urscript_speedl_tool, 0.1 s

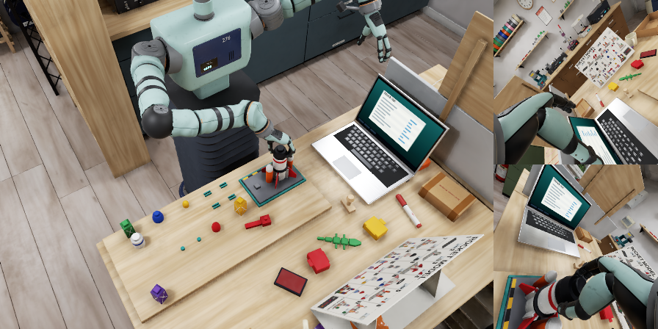R 91 1085 866, 1 100 -2, 98 -2 -21, 41, tips 13 13 105, 18 67 105, 4 66 105. L 367 814 1045, 0 100 0, -56 0 83, 81, tips 13 10 103, 18 -89 104, 3 -90 105. Base. Camera 1254, -2 80 60, 100 2 0

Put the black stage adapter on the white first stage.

speedl(in_tool([0.000, 0.000, 0.000, 0.00, 0.00, 0.00]), a=5) # right
rq_move(172) # right
set_thumb([0.000, 0.000, 0.000]) # right
set_index([0.000, 0.000, 0.000]) # right
set_middle([0.000, 0.000, 0.000]) # right
speedl(in_tool([0.000, 0.000, 0.000, 0.00, 0.00, 0.00]), a=5) # left
rq_move(0) # left
set_thumb([0.000, 0.000, 0.000]) # left
set_index([0.000, 0.000, 0.000]) # left
set_middle([0.000, 0.000, 0.000]) # left
set_base([0.000, 0.000, 0.00])
